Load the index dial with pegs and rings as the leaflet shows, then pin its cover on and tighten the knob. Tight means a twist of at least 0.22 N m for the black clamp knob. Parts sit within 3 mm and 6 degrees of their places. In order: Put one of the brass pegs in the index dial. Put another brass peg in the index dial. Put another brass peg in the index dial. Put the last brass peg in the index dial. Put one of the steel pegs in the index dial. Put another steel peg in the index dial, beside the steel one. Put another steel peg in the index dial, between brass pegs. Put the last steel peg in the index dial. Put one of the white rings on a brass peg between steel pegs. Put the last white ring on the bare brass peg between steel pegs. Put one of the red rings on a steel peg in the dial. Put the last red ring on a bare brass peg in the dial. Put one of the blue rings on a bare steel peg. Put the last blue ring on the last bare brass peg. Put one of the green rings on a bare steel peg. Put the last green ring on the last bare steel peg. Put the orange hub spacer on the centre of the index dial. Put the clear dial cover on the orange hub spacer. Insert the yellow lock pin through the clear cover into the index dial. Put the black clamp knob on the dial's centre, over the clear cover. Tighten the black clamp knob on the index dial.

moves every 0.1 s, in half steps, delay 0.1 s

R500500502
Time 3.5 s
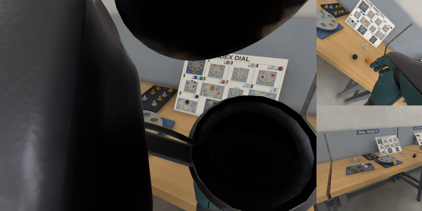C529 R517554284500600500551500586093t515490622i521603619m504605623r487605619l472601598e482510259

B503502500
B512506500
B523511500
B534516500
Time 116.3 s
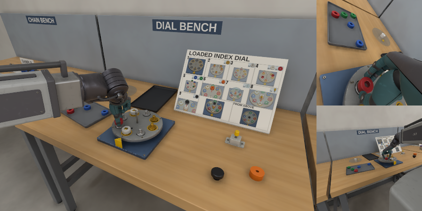C529 R460606407500600500484500599029t515525622i523570623m507569623r492530570l482531563e448553366

R500510500
hold
hold
hold
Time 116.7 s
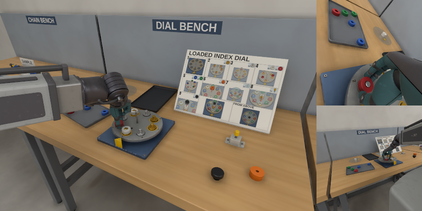C529 R460608406500600500484500599029t515525622i523570623m507569623r492530570l482531563e447555366

R502500502t500502500m500498500
R502498502t500501500i500499500m500501500r500500499l500500499
Rt500499500i500501500r500500499l500500499
Rr500500501l500500501
Rt500499500i500502500m500501500r500500501l500500501
Rt500499500i500502500
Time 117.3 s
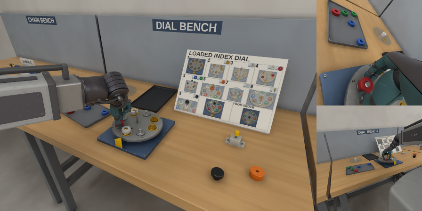C529 R460608407500600500484500599031t515524622i523570623m507570623r492530570l482531562e448555366

Rt500496500i500504500m500504500
Rm500505500r500500502l500500502
Rr500501503l500501502
R500496500t500499500l500502504
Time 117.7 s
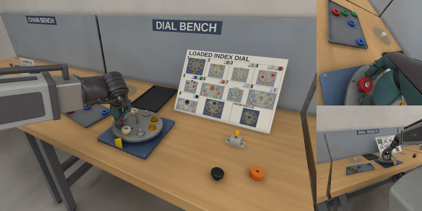C529 R460608407500600500484500599038t515521622i523574623m507574623r492530571l482531563e448555366

R500476502r499501505l500501506
R493458505500498500500t500499500i500501500
R467458522500492500500m500501500
R440470543500486500500
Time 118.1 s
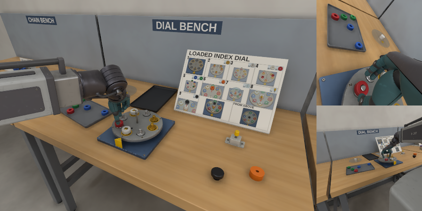C529 R458602407501600500483500599040t515520622i523575623m507575623r491531577l481532569e447551366

R423484555500484500500l501501501
R412494560500482502500
R408502561500480502500
R410508562502480502500
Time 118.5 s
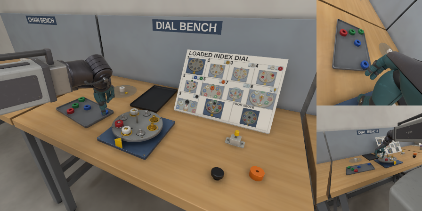C529 R440598419501600499470501595042t515519622i524576623m507576623r491531578l482532570e436547375

R410510562502480502500
R410512562502480502500
R410514562500480502500
R410516562500480502500
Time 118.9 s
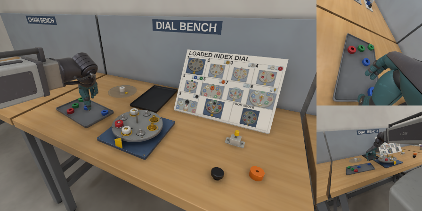C529 R420601432501600499456501590042t515519622i524576623m507576623r491531578l482532570e423549388

R410518562502480500500
R412522560502480500500
R414524558502482502500
R421526553502482502500
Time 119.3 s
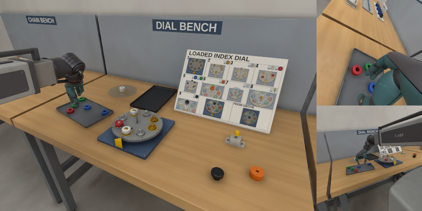C529 R401605445501600499443501582042t515519622i524576623m507576623r491531578l482532570e410552401

R447530538502488502500
R473530521502494502500
R491518509
R500506502
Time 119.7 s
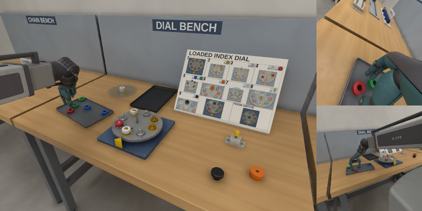C529 R390610452501600500437501578042t515519622i524576623m507576623r491531578l482532570e402557410

hold
hold
R502510500
R502518500
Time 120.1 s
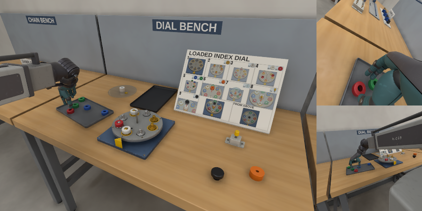C529 R390611452500600500437500578042t515519622i524576623m507576623r491531578l482532570e402558410

R502526500
R502530500
R502526500
R502520500
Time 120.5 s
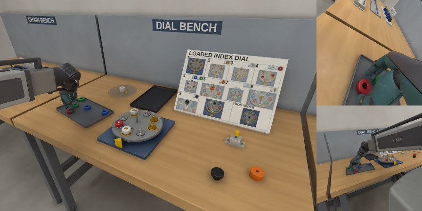C529 R390617452500600500437500578042t515519622i524576623m507576623r491531578l482532570e402562410

R502510500
hold
Rt500502500i500498500m500497500
Rt500505500i500495500m500494500
Ri500495500m500494500
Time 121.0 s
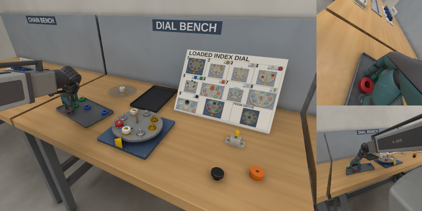C529 R390619452500600500437500578042t515519622i524576623m507576623r491531578l482532570e402564410

Rt500505500i500495500m500495500
Rt500503499i500498500m500497499
Rt501507498i500496499m500495498r500499496l501499497
R502498500t501507498
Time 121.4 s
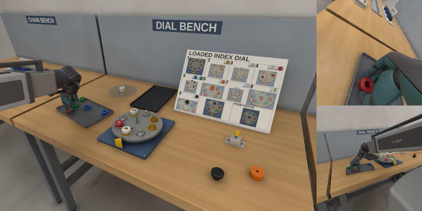C529 R390619452500600500437500578030t515524622i524570623m507570623r491531578l482532570e402564410

R502482500r500499496l502499496
R502464500t500507499r500499496l502500496
R502458500r500499496l502500496
R502464500r500499496l501499496
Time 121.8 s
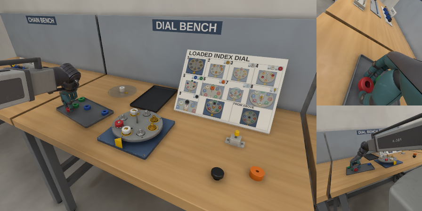C529 R390615452500600500437500578028t515525622i524569622m507569622r491530574l483531565e402561410

R502478500r500499496l501500497
Rr500499496l500500497
hold
Ri499497500r500500497
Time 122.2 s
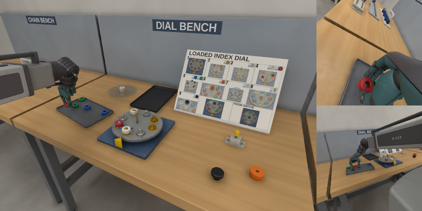C529 R390610452500600500437500578028t515525622i524569622m507569623r492529570l483531561e402557410

R504498498
R517488492500504500500
R534478484500510500500r500500497
R560472471500520500500
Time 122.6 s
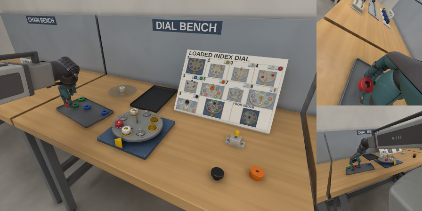C529 R391610452500600500437500578028t515525622i523569623m507569623r492529568l483531559e403556409

R581470461500526500500t500505499m499497500r500501498l501500501
R592470457500530500500l501500502
R596472455498530500500i500498500r500501500
R596476455498532500500t500504499m500498499l500500503
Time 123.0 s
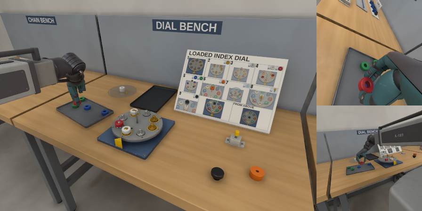C529 R407603444500600501453500588029t515525622i523569623m506569623r492529567l483531559e412551399

R596476455500532500500t500503499r500500501l500500503
R596476453500532500500t500502499i500499499m500499499r500500502l500500504
R596478453498530500500i500499500r499500503l500501504
R596480455498530498500l500501504
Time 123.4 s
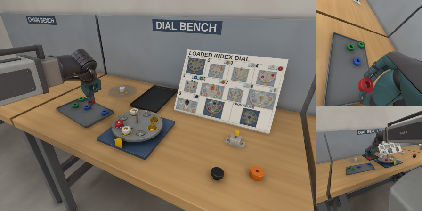C529 R427597434499600500475499597029t515525622i523569623m506569623r492529569l483531562e424546388

R596480455498532498500t500506499i500497500m500497500l501501502
R596482455500532500500t500507498m500496499r500500497l501500499
R598484453500532500500i500496499r500499496l501500497
R598486453498532498500t500506499
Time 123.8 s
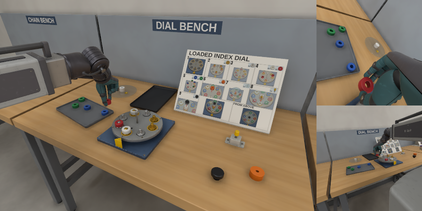C529 R445593425499600500495500600029t515525622i524569623m506569623r491530572l482531564e435543379

R598488455498532498500t500505499r500500497
R598492455498532498500t500507499
R598494453498532498500t500508498r500500497l501500500
R598502453498532500500r500500497l501500499
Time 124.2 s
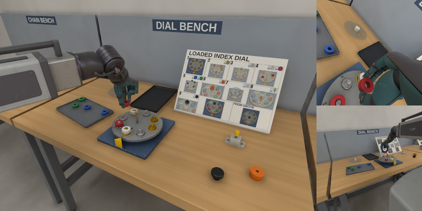C529 R469590414499600500522500598028t514525622i524568623m506569623r492529569l483531561e447540371

R596510457500532500500r500500497
R581526463500526498500t501507499
R560542471498520498500
R534550486
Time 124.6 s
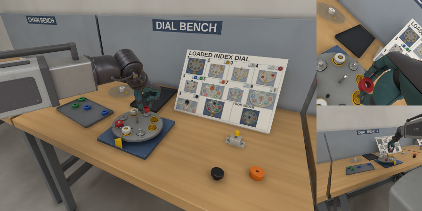C529 R488592404499600500543500590028t514525622i524568623m506569623r492529567l483531559e459542365

R513550495l501500501
R502530500t501506499r500500499
R500510502t501505499i499497500m500497500r500501500l501500502
Ri499498500r500500501l501500503
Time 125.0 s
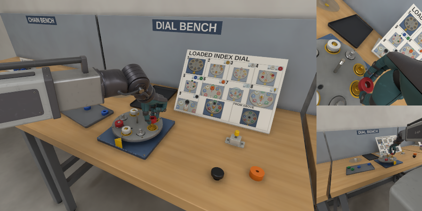C529 R493601402500600500547500588028t514525622i524568623m506569623r492529567l483531559e462550364

R500500502500502500500t501504499r499500502l500500503
Rt500503499m500498499r499500502l500500504
Ri500499499r499501502l500501504
Rt500502500i500499500r500501503l501501504
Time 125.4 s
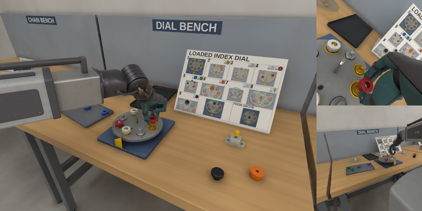C529 R493601402500600500548500588029t515525622i523569623m506569623r492529569l483531562e462550364

R500504502m500499500r500501503l501501504
R500508504t500506499i500497500m500497500r500500501
R500512504t500506499i500498500m500498500r500499498l501500500
R502516502t500505499
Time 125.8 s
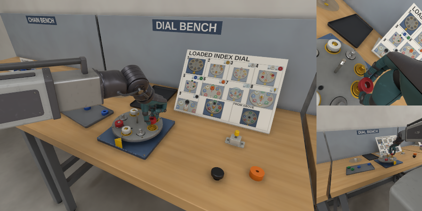C529 R493602403500600500548500588029t515525622i524569623m506569623r492531574l483531566e461550364

R502518500t500504499r500500498
R500520500t500503499r499500500l500500502
R500518500r500500501
R500516502t500502499r500500501l500501503
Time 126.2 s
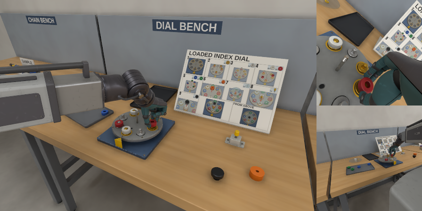C529 R493605403500600500548500588029t515525622i524569623m506569624r492530573l483531565e462554364

Rr500500501
Rl500501502
R502502500i500499500r500500501
Rl500500502
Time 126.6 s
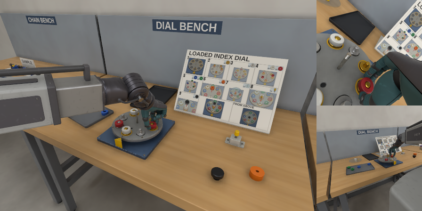C529 R493608403500600500548500588029t515524622i524568623m506569623r492530575l482532567e461555364

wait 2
R500500502t500501500i500499500m500499500
R500498502t500499500i499500500m500499500l500500499
Ri500501500m500501500
Rt500499500
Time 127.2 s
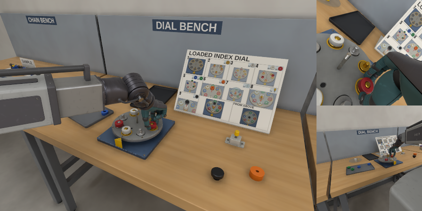C529 R493608403500600500548500588030t514523622i524569624m506569624r492530576l482531568e461555364

Rt500499500i500502500m500502500
Ri500502500m500502500
Rt500495500i500506500m500506500r500500501l500500501
Rt500496500l500501502
Rt501498500m500503499r500501501
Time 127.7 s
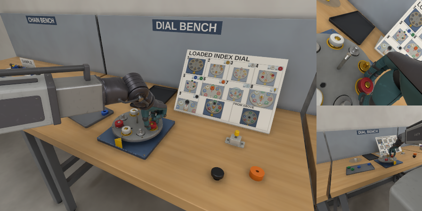C529 R493608403500600500548500588036t514521622i524572624m506572624r492530576l481531568e461555364

R502498500t501501500r500501501l501501502
R502480500i500500499
R500456502t500501500i500499499
R487446510t500499500i500501500m500501500
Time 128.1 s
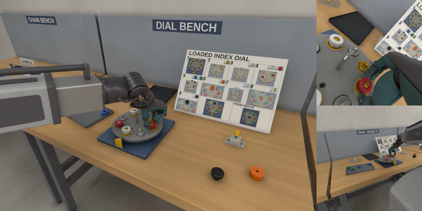C529 R493606403500600500548500588040t515520622i524576623m506575623r492531578l482532570e462554364

R469448522i500501500
R447460538
R427472552
R418482559
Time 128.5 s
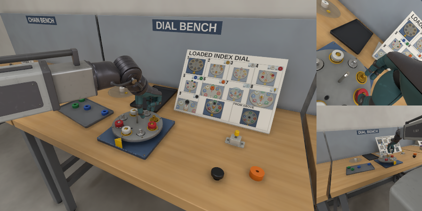C529 R488596406500600500548500588041t515519622i524576623m506576623r492531578l482532570e455545368

R416490560
R414496560
R416498560
R416500560
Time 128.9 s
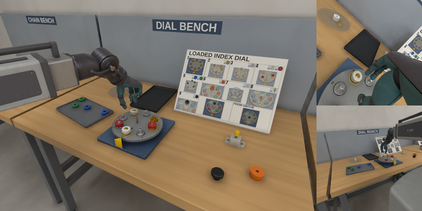C529 R470593418500600499548500588042t515519622i524576623m506576623r492531578l482532570e439542377

R416504560
R414506560
R416508560
R416512558
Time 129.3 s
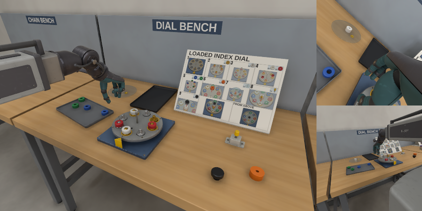C529 R449593433500600499548500588042t515519622i524576623m506576623r492531578l482532570e424543387

R416514558
R416516558
R418518559
R418522559
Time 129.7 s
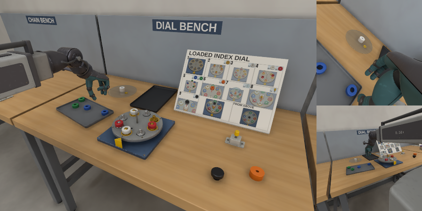C529 R430596446501600499548500588042t515519622i524576623m506576623r492531578l482532570e409545398

R421526557500498502500
R430536548
R445544538
R469546522
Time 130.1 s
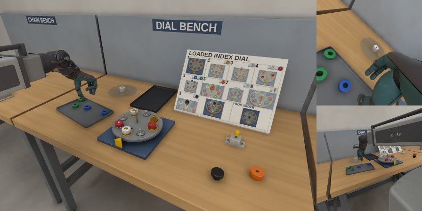C529 R413602458500600499548501588042t515519622i524576623m506576623r492531578l482532570e395550408

R489544509
R500530500
R504512498
hold
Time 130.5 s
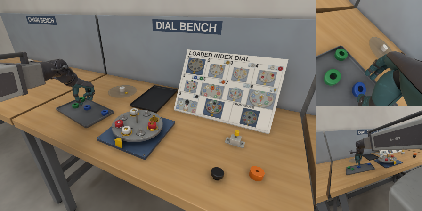C529 R408611461500600499547501588042t515519622i524576623m506576623r492531578l482532570e392557411

hold
R502508500
R502518500
R502526498
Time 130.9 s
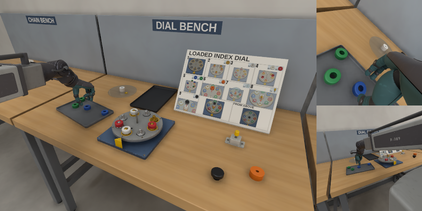C529 R408612460500600499547501588042t515519622i524576623m506576623r492531578l482532570e392558411

R502528498
R502526500
R502520500
R502510500
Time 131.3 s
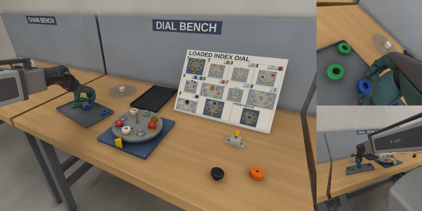C529 R408617460500600499547501588042t515519622i524576623m506576623r492531578l482532570e392563411

R502504500
hold
Rt500504500i500497500m500497500
Rt500505500i500496500m500495500
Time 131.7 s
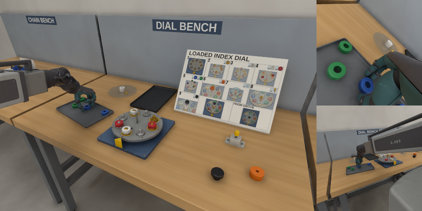C529 R408619460500600499547501588042t515519622i524576623m506576623r492531578l482532570e392564411

Rt500505500i500496500
Rt500504500i500496500m500496500
Rt500499500i500501500m501500500
Rt500504499i500499500m500498500r500499498l500500499
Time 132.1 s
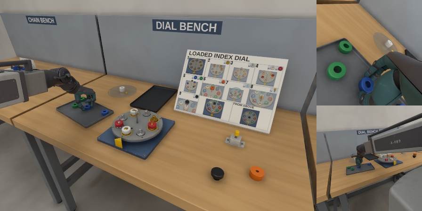C529 R408619460500600499547501588031t515525622i524571623m506571623r492531578l482532570e392564411

Rt500508498i500497500m500496499r500499496l501499496
hold
R502490500m500496499r500499496l502499496
R502472500i499497500m500495499r500499496l501500496
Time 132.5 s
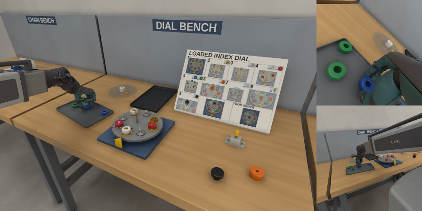C529 R408619460500600499547501588029t515527621i524570623m506570623r492531575l482531566e392564411

R502460500r500499496l501499496
R502458500t501507499m500495499r500499496l501499496
R502470500t501506499i500497499r500499496l501500497
Rt501505499i500498499m500496499r500499496
